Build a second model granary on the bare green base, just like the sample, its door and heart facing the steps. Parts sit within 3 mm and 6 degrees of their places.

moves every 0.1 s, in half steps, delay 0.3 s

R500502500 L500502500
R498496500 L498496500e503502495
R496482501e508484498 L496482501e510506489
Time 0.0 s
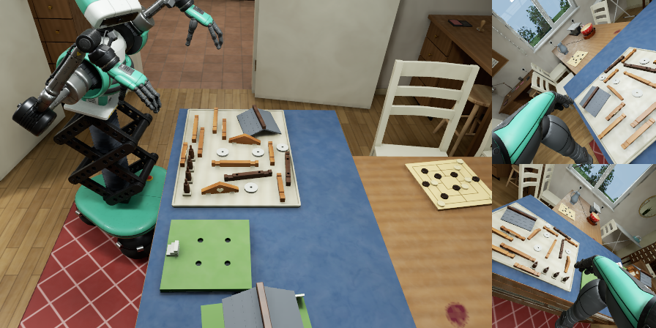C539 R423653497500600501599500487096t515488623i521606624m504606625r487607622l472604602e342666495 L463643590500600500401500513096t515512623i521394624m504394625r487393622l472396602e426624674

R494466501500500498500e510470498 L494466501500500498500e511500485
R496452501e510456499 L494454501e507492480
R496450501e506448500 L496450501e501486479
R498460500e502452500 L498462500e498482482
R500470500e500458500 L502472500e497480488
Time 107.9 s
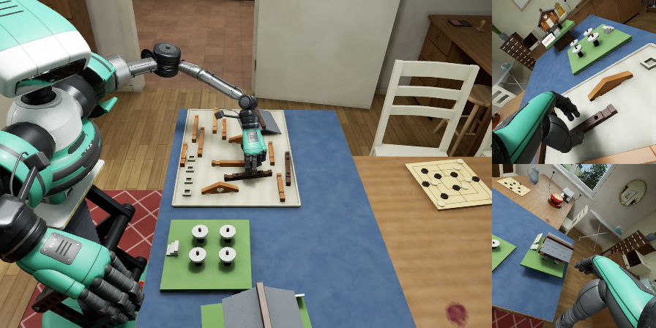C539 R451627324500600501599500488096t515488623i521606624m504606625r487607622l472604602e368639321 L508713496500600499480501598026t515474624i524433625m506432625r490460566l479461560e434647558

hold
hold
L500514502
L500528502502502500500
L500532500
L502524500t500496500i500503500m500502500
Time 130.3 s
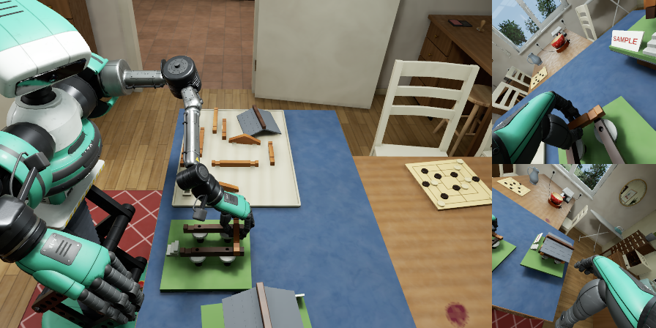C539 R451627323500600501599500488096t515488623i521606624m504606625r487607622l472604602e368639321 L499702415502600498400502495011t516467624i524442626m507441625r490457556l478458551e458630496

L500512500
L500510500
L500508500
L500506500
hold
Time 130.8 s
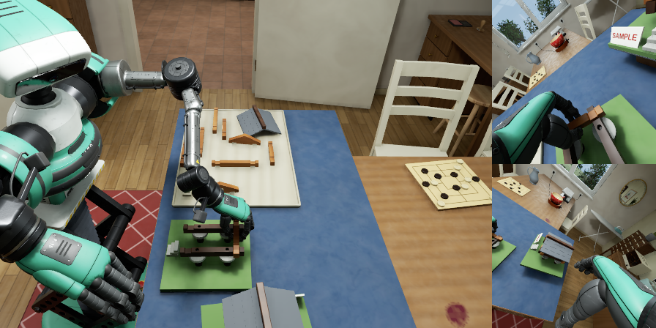C539 R451627323500600501599500488096t515488623i521606624m504606625r487607622l472604602e368639321 L500704415502600498400502495011t516467624i524442626m507441625r490457556l478458551e458631496

hold
Lt501491498i499505498m499503499
Lt500501500i500501500m500501500
L500506500i500499500m500499500
Lt500501500i500498500m500498500
Lt500501500i500497500m500497500
Lt500502500i500497500m500497500
Lt500506500i500492500m500494500r500500503l501502502
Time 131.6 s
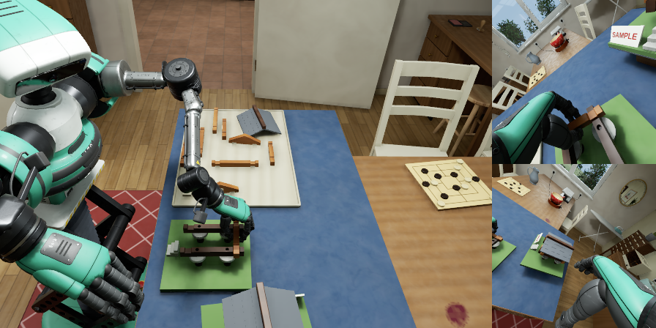C539 R451627323500600501599500488096t515488623i521606624m504606625r487607622l472604602e368639321 L500705415502600498400502495014t515469625i524441626m507441625r490457556l478458551e459631496

Lt500505500r500501504l500501503
Lt500502500i500496499r500502507l501502506
Ll500501503
Lr499500504l501502504
Lr500500502l500501503
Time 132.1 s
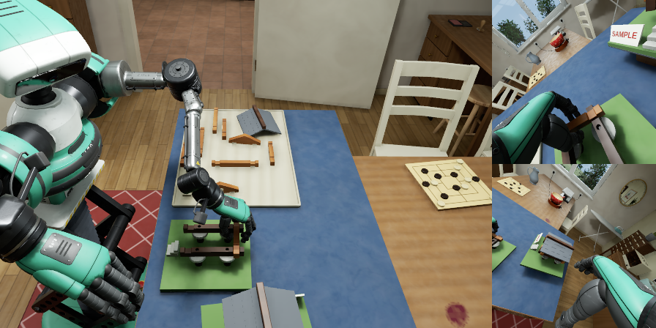C539 R451627323500600501599500488096t515488623i521606624m504606625r487607622l472604602e368639321 L500706415502600498400502495027t515475625i524433626m507434625r490458559l478459553e459632495

Lr500500502
L500500500l500500502
Lr500500502
L500498500r500501501
L500490500
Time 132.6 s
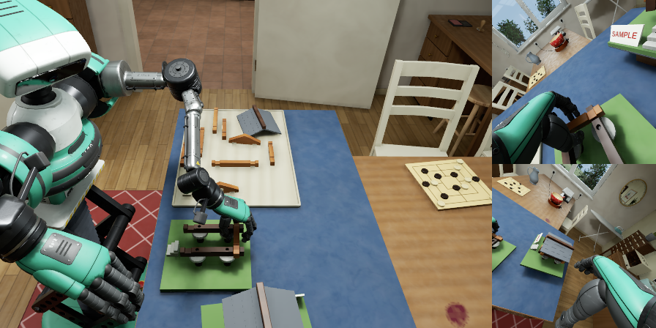C539 R451627323500600501599500488096t515488623i521606624m504606625r487607622l472604602e368639321 L500705415502600498400502495026t515474625i524433625m507433625r490459564l478461558e459632495

L498476500
L497462519e497466528
L494450551e496456557
L491452587e492454591
L488468615e484466616
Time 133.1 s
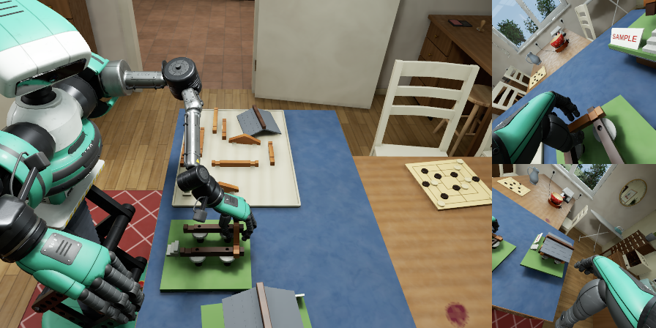C539 R451627323500600501599500488096t515488623i521606624m504606625r487607622l472604602e368639321 L499703415502600498400502495026t515474625i524433625m507433625r490460566l478461559e458630496

L488484631e474474626
L485494636e463482629
L485500636e452494628
L485506636e441504624
L485506636502502501500e429508617
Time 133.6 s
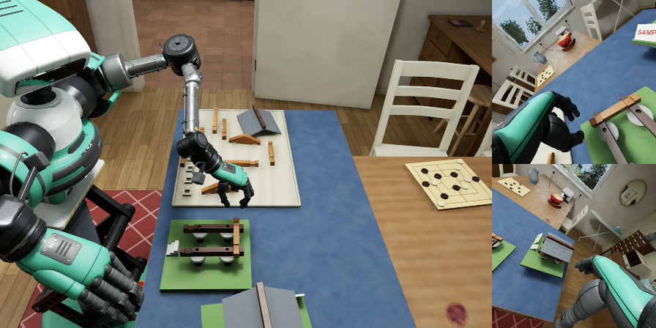C539 R451626324500600501599500488096t515488623i521606624m504606625r487607622l472604602e368639321 L497692442502600497400502495026t515474625i524433625m507433625r490460566l478461559e453621526

L485508636e417516612
L484512634e405526607
L483512634
L482514632503500503500
L484516632
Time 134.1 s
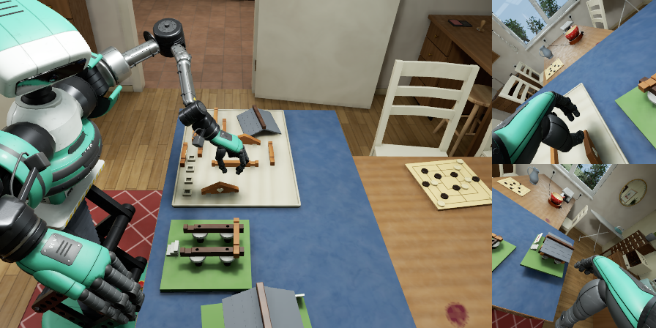C539 R451627323500600501599500488096t515488623i521606624m504606625r487607622l472604602e368639321 L493693478502600498400502496026t515474625i524433625m507433625r490460566l478461559e434625558

L486520632
L486520633
L484522634
L484526632
L484528632500500502500
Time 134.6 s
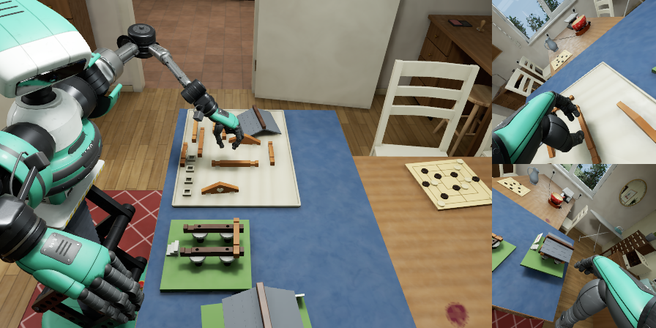C539 R451627323500600501599500488096t515488623i521606624m504606625r487607622l472604602e368639321 L490696509501600499400501496026t515474625i524433625m507433625r490460566l478461559e409637573

L486530632
L486534625
L486540615
L489544596502502500500e472512495
L492546568e489508497
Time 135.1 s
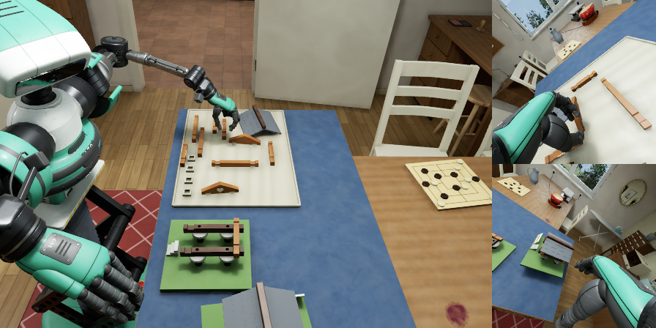C539 R451627323500600501599500488096t515488623i521606624m504606625r487607622l472604602e368639321 L486702544501600499400501496026t515474625i524433625m507433625r490460566l478461559e383649576

L497540538502500500500e498504499
L498532515
L500520502
hold
hold
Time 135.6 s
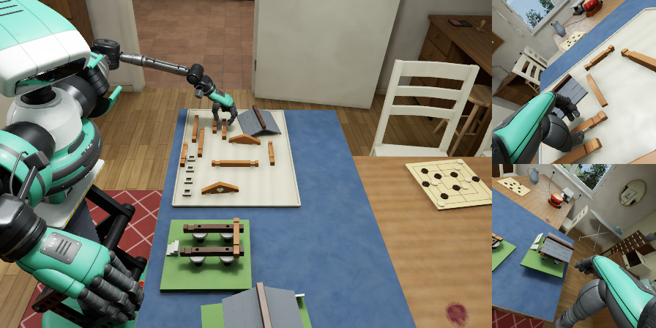C539 R451626324500600501599500488096t515488623i521606624m504606625r487607622l472604602e368639321 L484713567501600500400501496026t515474625i524433625m507433625r490460566l478461559e376651576

hold
L500514502
L502526501
L502530501
L500524500t500496500i500502500m500503500
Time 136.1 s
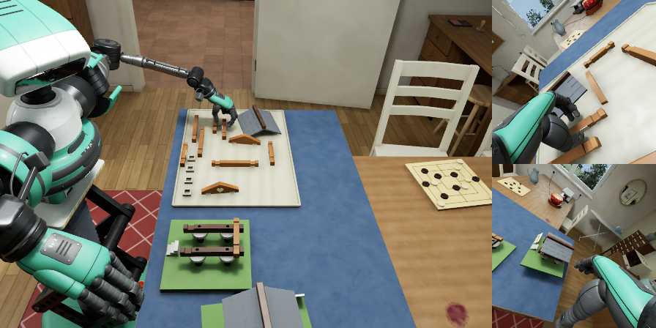C539 R451627323500600501599500488096t515488623i521606624m504606625r487607622l472604602e368639321 L484714566501600500400501496026t515474625i524433625m507433625r490460566l478461559e377651576

L500516500t500494500i500504500m500505500
L500508500
L500506500t500495500i500504500m500505500
Lt500495500i500504500m500505500
Lt500495500i500504500m500505500
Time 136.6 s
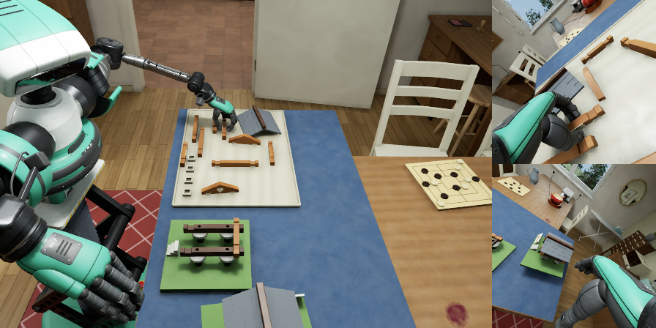C539 R451627324500600501599500488096t515488623i521606624m504606625r487607622l472604602e368639321 L484720567501600500400501496021t515471625i524435625m507435625r490460566l478461559e379650576

L500500500t500499499i500504500m500500499
L500486500t500495499i499501500m499503499
L500472500t501488496i499503498m499506497r500499498l500500499
L502472500t501481494i498506498m499509497r500500497l501500497
L500482498t501481493i499508497m500509496
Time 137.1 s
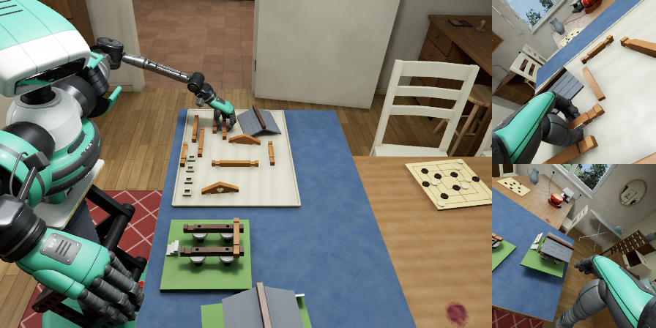C539 R451627323500600501599500488096t515488623i521606624m504606625r487607622l472604602e368639321 L484720567501600500400501496014t515468625i524440626m507439626r490460566l478461559e378650576

L500492500500500502500r500500497l501499497
Lt501483494r500500497l501499497
hold
Lr500500497l500500498
L501500498
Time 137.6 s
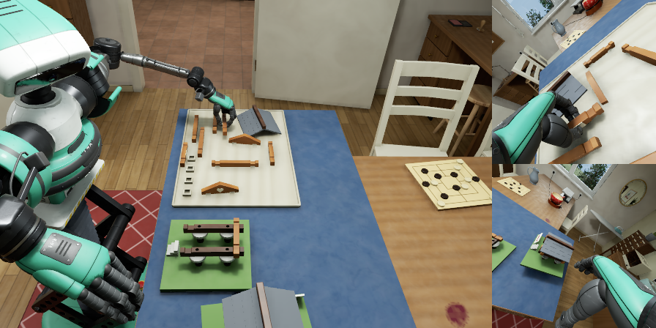C539 R451627323500600501599500488096t515488623i521606624m504606625r487607622l472604602e368639321 L484714567500600500400500496011t515465624i524439625m507440626r490460562l479461556e377650576

L503484487r500499497l500500498
L505468470
L507460436
L511458406r499499499l500499499
L514462385500502498500e536494503
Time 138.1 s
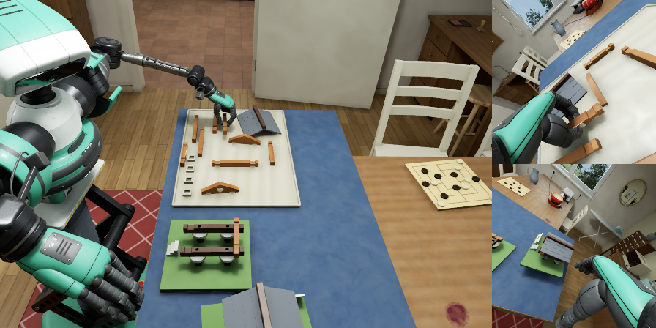C539 R451626324500600501599500488096t515488623i521606624m504606625r487607622l472604602e368639321 L485711564500600500400500496011t515466624i524440625m507440626r490459558l479460553e378649576

L512470375
L509476372r500499499l500499499
L507480372
L504484371
L500486370
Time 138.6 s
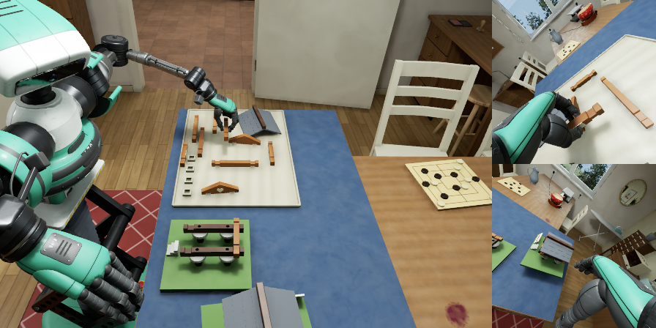C539 R451627323500600501599500488096t515488623i521606624m504606625r487607622l472604602e368639321 L487701534501600500400501497011t515466624i524440625m507440626r490458557l478459552e388646577

L496488371500502498500
L494488371e610456462
L492490370e614450446
L490490371e613452434
L485494370498500499500e607458419
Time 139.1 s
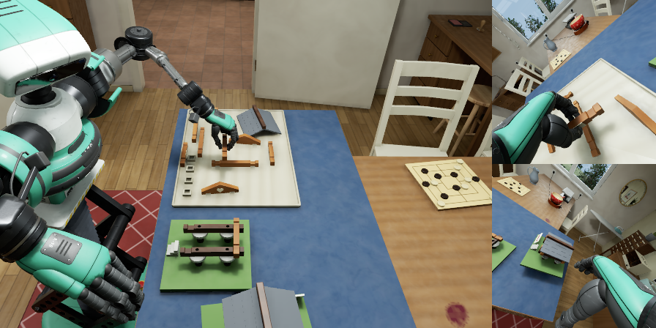C539 R451627324500600501599500488096t515488623i521606624m504606625r487607622l472604602e368639321 L487697504502600500400502498011t515466624i524440625m507440626r490458556l478458551e408638574

L482494371498502499500e600464405
L478496372e590470399
L476498372e581478389
L473500371e573484380
L469502372e558490378
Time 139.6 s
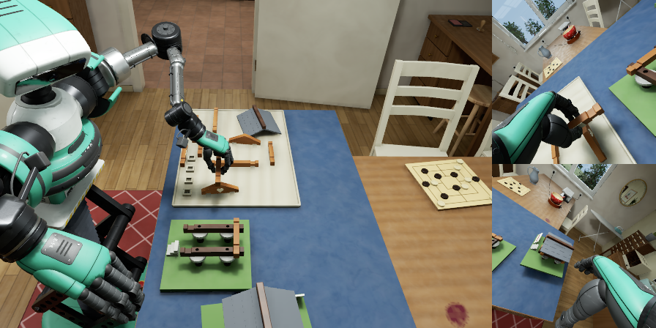C539 R451627323500600501599500488096t515488623i521606624m504606625r487607622l472604602e368639321 L482695466502600499400502499011t515466624i524440625m507440626r490458556l478458551e443626549

L466504373498502499500e544496371
L464506375e532504372
L464510383e519504382
L464516398
L472520421500502498500
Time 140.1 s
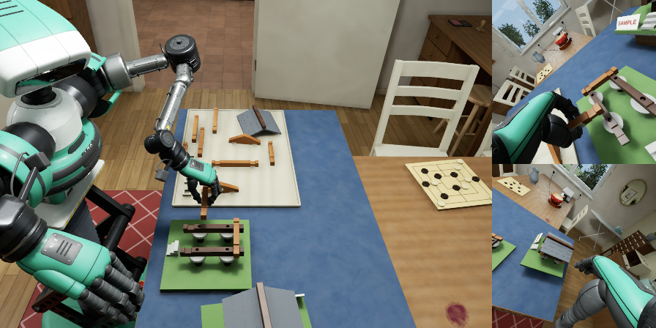C539 R451626323500600501599500488096t515488623i521606624m504606625r487607622l472604602e368639321 L474695432503600499400503499011t515466624i524440625m507440626r490458556l478458551e457625515

L480524445
L491524473
L497520495
L500512502
hold
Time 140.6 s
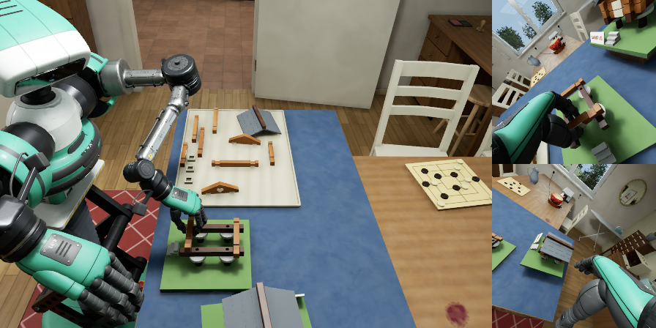C539 R451627323500600501599500488096t515488623i521606624m504606625r487607622l472604602e368639321 L467700414503600499400503500011t515466624i524440625m507440626r490458556l478458551e458629495

hold
hold
L500504500
L499506502500498500500
L499510502
L498510500
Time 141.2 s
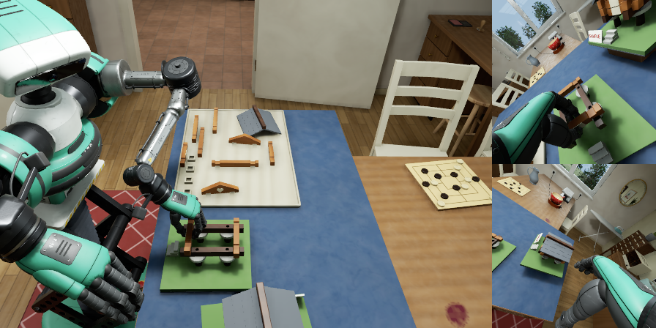C539 R451627323500600501599500488096t515488623i521606624m504606625r487607622l472604602e368639321 L467701414503600499400503500011t515466624i524440625m507440626r490458556l478458551e458630495

L500512500502500500500
L500512500
L498512500
L498510500
L500508502
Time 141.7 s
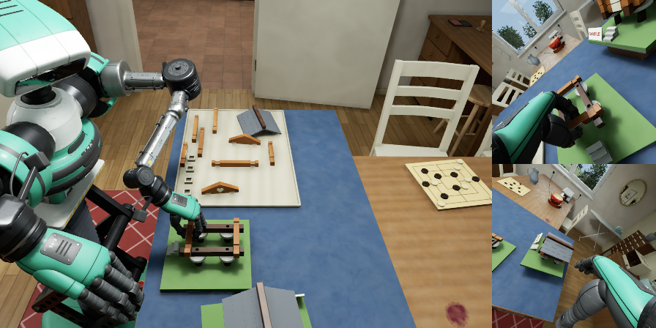C539 R451627323500600501599500488096t515488623i521606624m504606625r487607622l472604602e368639321 L467704414503600499400503499011t515466624i524440625m507440626r490458556l478458551e458631494

hold
hold
L500504500
hold
hold
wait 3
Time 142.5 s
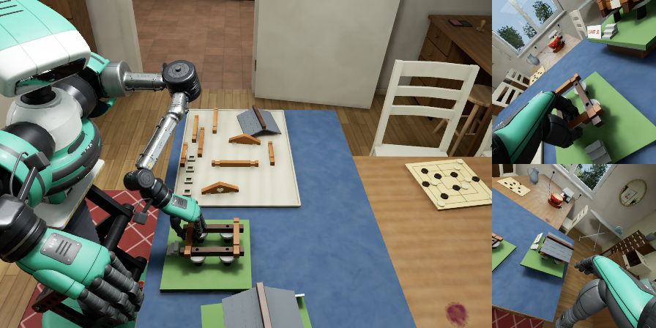C539 R451627323500600501599500488096t515488623i521606624m504606625r487607622l472604602e368639321 L467705414503600499400503499011t515466624i524440625m507440625r490458556l478458551e458632494

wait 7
Lt501488496i499506498m499508497
Lt500496499i500502499m500503499
L500504500t500501500i500499500m500499500
Lt500501500i500498500m500498500
Lt500501500i500498500m500498500
L500504500t500502500i500498500m500498500
Lt500506500i500495500m500494500r500501501l500501501
Lr500503503
Lr500502506l501502505
Ll501501504
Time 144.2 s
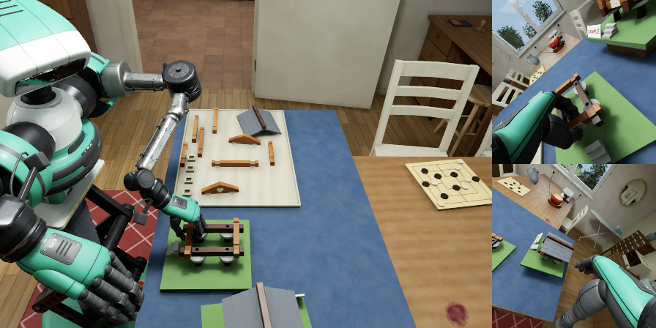C539 R451627323500600501599500488096t515488623i521606624m504606625r487607622l472604602e368639321 L467705414503600499400503499019t515470625i524436625m507436626r490458556l478459551e458632494

Lm499500500l501502504
Lr500500502l500500504
L500500500r500500502l500500504
Lr500500502
L500496500r500500502
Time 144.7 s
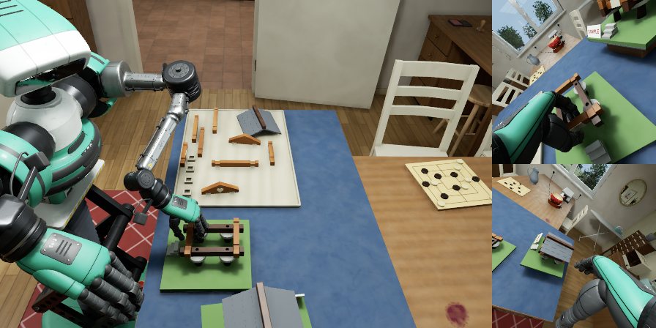C539 R451627323500600501599500488096t515488623i521606624m504606625r487607622l472604602e368639321 L467705414503600499400503499027t515474625i524433625m506432626r490460562l479461556e458632494

L500484500r500500502
L501468504500502500500e499474513
L506446523500510502500e498458540
L514432548500520502500e495452580
L525440582500536502500e488456633
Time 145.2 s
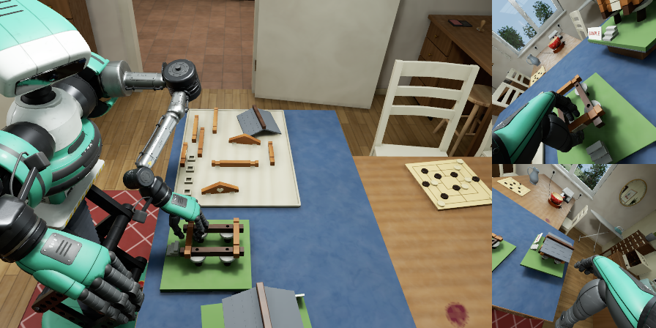C539 R451627323500600501599500488096t515488623i521606624m504606625r487607622l472604602e368639321 L467703414503600499400503500027t515474625i524433625m506432626r490460565l478461560e458632494

L532466611500550502500e471476670
L534490627500556502500e449500688
L537500629500558502500e426512680
L537512629500558502500e407522662
L538514625500556502500e398522635
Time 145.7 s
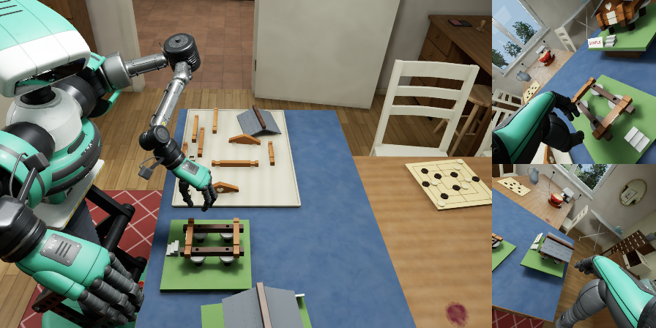C539 R451626324500600501599500488096t515488623i521606624m504606625r487607622l472604602e368639321 L474689437502600499406502534027t515474625i524433625m506432626r490460566l478461560e453623530

L534522619500554502500e405530605
L533522613500552500500e418530576
L532524610502550500500
L531532608502548500500
L532536610502550501500
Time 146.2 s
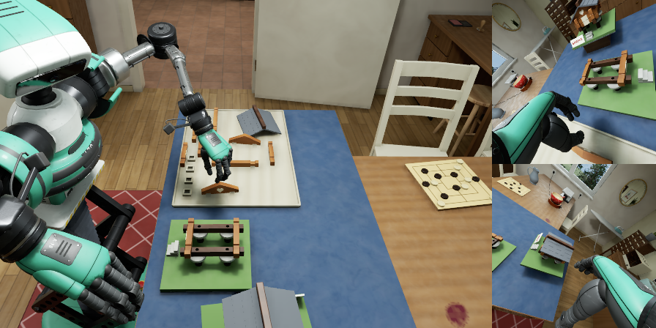C539 R451626323500600501599500488096t515488623i521606624m504606625r487607622l472604602e368639321 L483692469501600499434502575027t515474625i524433625m506432626r490460566l478461560e429631562

L533540613500554502500
L532546611500554500500
L530550604500550500500
L526552584502542500500
L517552560502530500500
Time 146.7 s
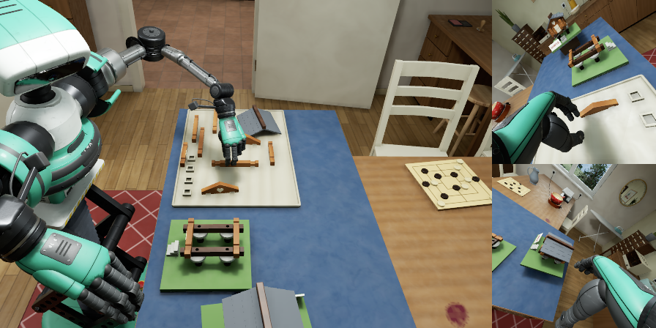C539 R451627323500600501599500488096t515488623i521606624m504606625r487607622l472604602e368639321 L491701495500600499469501595027t515474625i524433625m506432626r490460566l478461560e421636568

L511546534502518500500e518502489
L503532514
L500518502
L498510500
hold
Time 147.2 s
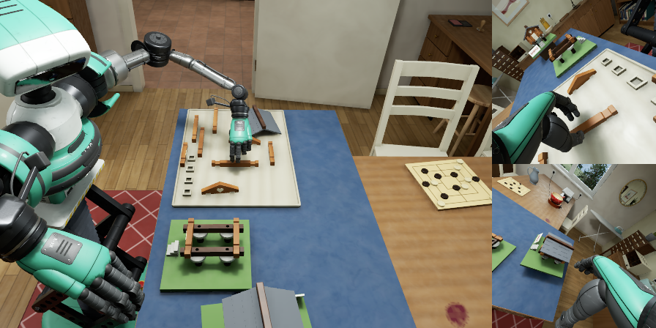C539 R451627324500600501599500488096t515488623i521606624m504606625r487607622l472604602e368639321 L497713512500600500497500600027t515474625i524433625m506432626r490460566l478461560e425640566

hold
hold
L502516501
L502528501
L500532500
L500526500t500496500i499502501m500503500
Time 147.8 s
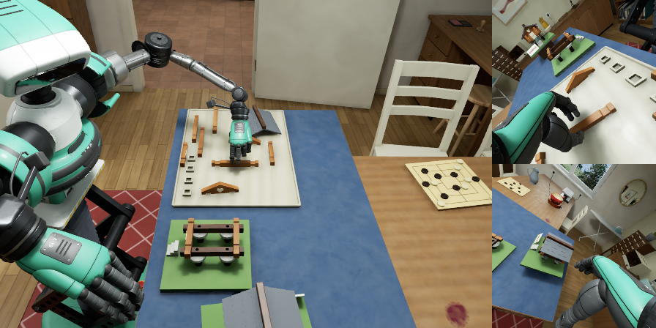C539 R451627324500600501599500488096t515488623i521606624m504606625r487607622l472604602e368639321 L496714512500600500497500600027t515474625i524433625m506432626r490460566l478461560e426640565

L500516500t500494500i499504501m500506500
L500508500i500505500
Lt500495500i500507500m500506500
L500504500t500495500i500507500m500506500
Lt500495500i500506500m500506500
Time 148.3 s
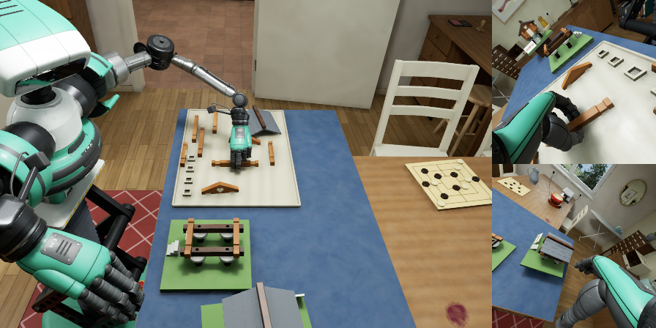C539 R451627324500600501599500488096t515488623i521606624m504606625r487607622l472604602e368639321 L497720512500600500497500600022t515471625i524434626m506435626r490460566l478461560e427642564

L500500500t500496499i500503499m500502499
L500488502t501489496i499505498m500504497r500499499l500500499
L500474502t501482494i498507497m500507496r500500497l501500497
L500472500t502481493i498508497m500508496
L500480498i498510496m500509496r500500497
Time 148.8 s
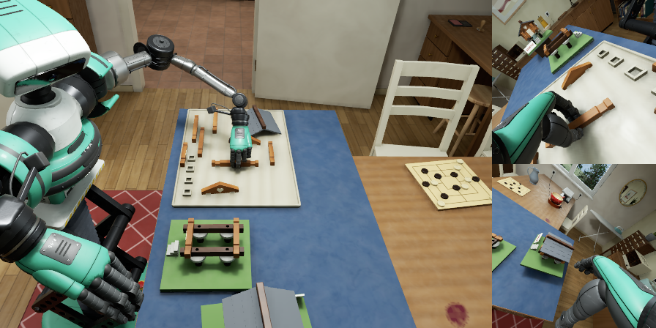C539 R451627323500600501599500488096t515488623i521606624m504606625r487607622l472604602e368639321 L497720512500600500497500600013t515468625i524441626m506440626r490460566l478461560e427642564

L500490500t502482494r500500497l501500498
Ll500500498
Lr500500497l500500498
Lr500500497l500500498
L500500498
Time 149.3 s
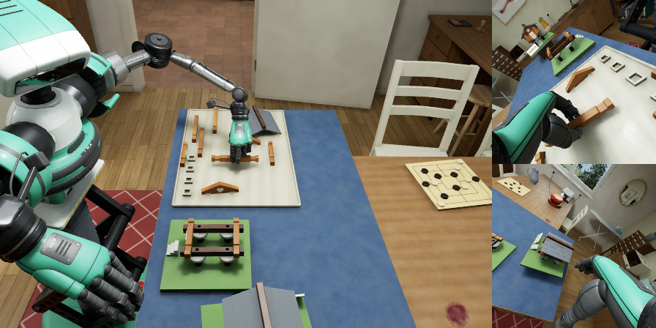C539 R451627323500600501599500488096t515488623i521606624m504606625r487607622l472604602e368639321 L497715512500600500497500600011t515466624i524441625m507440625r490460562l479461556e426641565

L499484490i499509497r500499498l500499498
L497464474
L494452444e505476497
L490452414r499499499l500499498
L489456391
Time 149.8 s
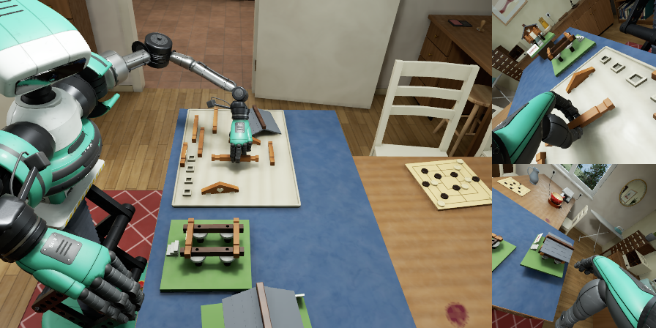C539 R451627324500600501599500488096t515488623i521606624m504606625r487607622l472604602e368639321 L497713512500600500497500600011t515466624i524441625m507440625r490460558l479460553e426641565

L486464382498500500500
L487470377r500499499e541480467
L487476377e547472457
L485480376500498500500e549474450
L487480375e551474442
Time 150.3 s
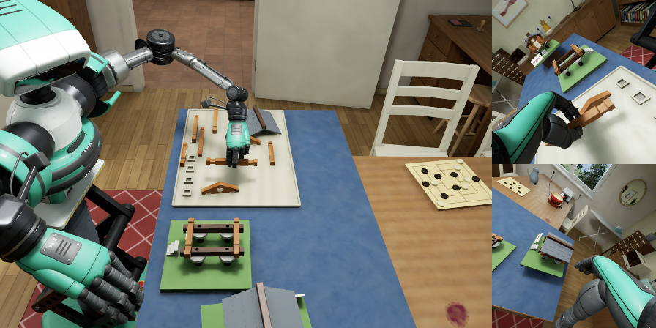C539 R451627323500600501599500488096t515488623i521606624m504606625r487607622l472604602e368639321 L494700486500600500497500600011t515466624i525441625m507440625r490459557l478459551e433635560

L485488376e550474436
L486486373e549472426
L486492373498498499500e547478418
L486494373e542480413
L487496375t503482494m499510496r500499499e538480404
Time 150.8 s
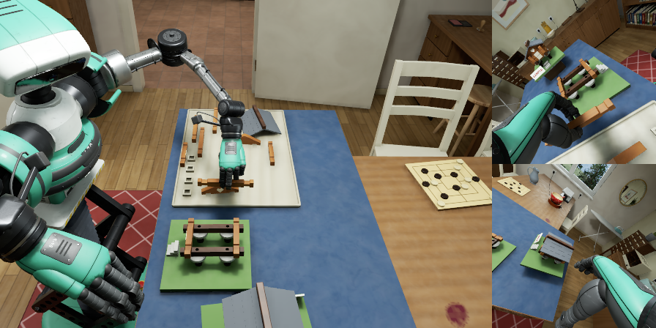C539 R451627324500600501599500488096t515488623i521606624m504606625r487607622l472604602e368639321 L490695456500600500496500600011t515466624i525441625m507440625r490458556l478459551e445630547

L487498375
L487504384
L488512396
L492516421e509500430
L495522448
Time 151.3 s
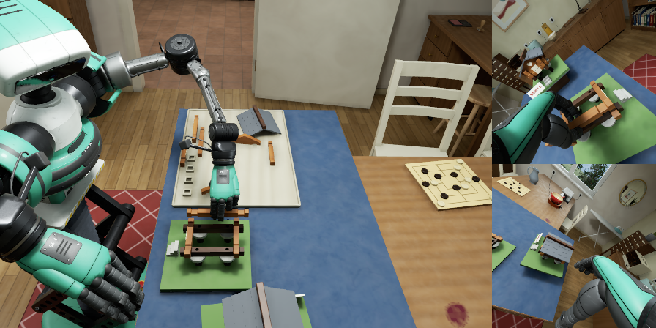C539 R451627323500600501599500488096t515488623i521606624m504606625r487607622l472604602e368639321 L486693420500600500495500600011t516467624i525441625m507441625r490457556l478459551e457626517

L499522473
L500522492
hold
hold
hold
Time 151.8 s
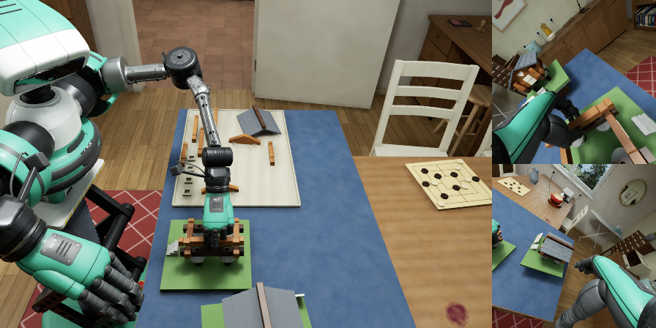C539 R451627323500600501599500488096t515488623i521606624m504606625r487607622l472604602e368639321 L484697404500600499495501600011t516467624i525441625m507441625r490457556l478459551e458628505

hold
L500504502
L502508501
L502510501500502500500
L500510500
L500510500
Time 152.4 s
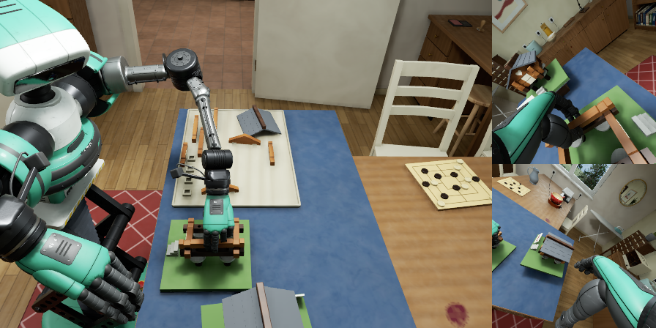C539 R451627323500600501599500488096t515488623i521606624m504606625r487607622l472604602e368639321 L484699404500600499495501600011t516467624i525441625m507441625r490457556l478459551e458628505

L500512500
L500512500
L498512500
hold
L500506500
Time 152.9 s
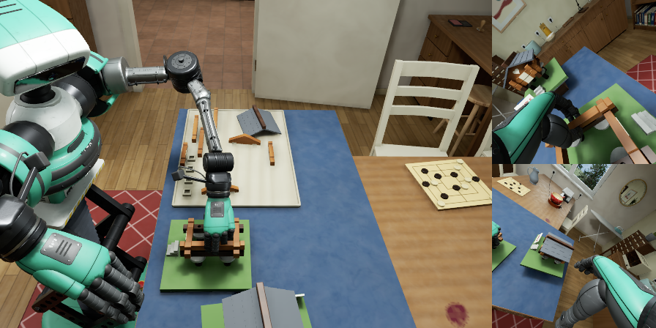C539 R451627323500600501599500488096t515488623i521606624m504606625r487607622l472604602e368639321 L484701404500600499496501600011t516467625i525441625m507441625r490457556l478459551e459630505

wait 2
Lt502486496i498507498m499507497
Lt501495499i499502499m500502499
Lt500501500i500499500m500499500
Lt500501500m500499500
L500502502t500502500i500498500m500498500
L500498500t500502500i500498500m500498500
L500484500t500505500i500494500m500494500r500501501l500501501
L499466504500502500500i500494500m500494500r500501502l501502503
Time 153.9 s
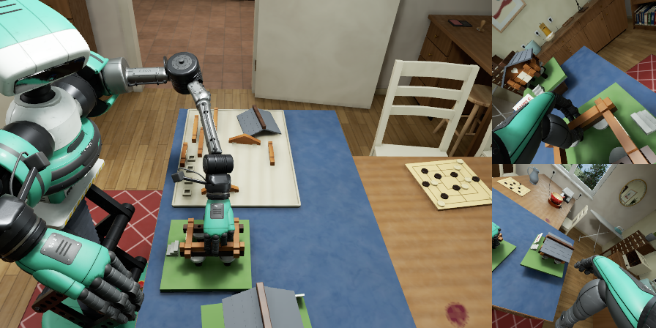C539 R451627323500600501599500488096t515488623i521606624m504606625r487607622l472604602e368639321 L484702404500600499496501600014t516469625i524439626m507439626r490457556l478459551e459631505

L495442528500510500500t499503500r500502506l501502505e494470534
L490430558500520500500m499498500r500501504e491468560
L485442595500530500500i499500500
L481462620500540500500r500502503l500499503
L477482636500546502500r500502503l500500503e473516604
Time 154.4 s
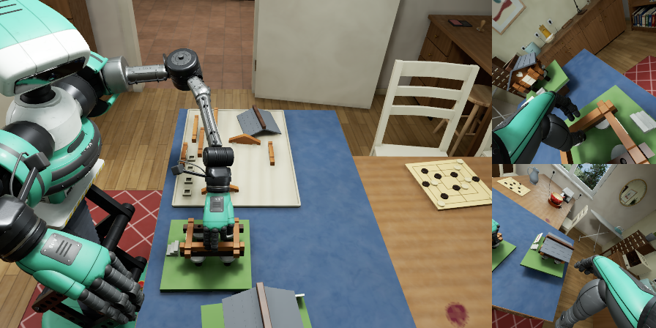C539 R451627323500600501599500488096t515488623i521606624m504606625r487607622l472604602e368639321 L484693408501600499501501600026t516473625i524433626m507433626r490459560l479461554e458626512

L475496638500546502500r500501503l500500504e466516595
L477504636500546502500r500500502l500500502e464522585
L477510636503548503500e460520578
L477514638503548503500r500499501e459518568
L477516636502546501500r500499501e456512563
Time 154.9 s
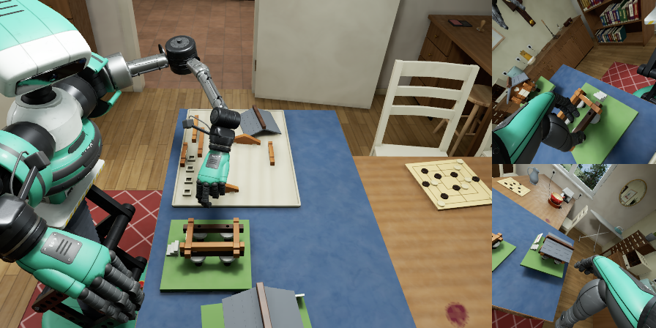C539 R451626324500600501599500488096t515488623i521606624m504606625r487607622l472604602e368639321 L479686437501600498532501595026t515474625i523433626m506432626r490461564l479461558e452629534

L477522636502546501500e455510557
L477524636502546501500r500500501e455510551
L477526636502546501500e451508550
L476530634502546501500e453508543
L476532634502546501500e452508539
